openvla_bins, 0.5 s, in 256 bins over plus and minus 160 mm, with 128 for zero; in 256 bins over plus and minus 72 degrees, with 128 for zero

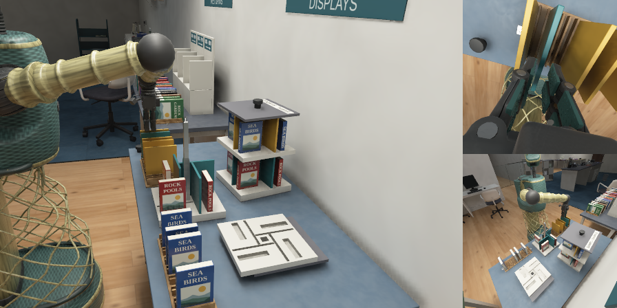R -374 -129 1627, -4 92 39, 31 38 -87, 21. Base. Camera 725, 4 -92 -39

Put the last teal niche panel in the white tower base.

128 143 135 128 128 128 47 128 128 128
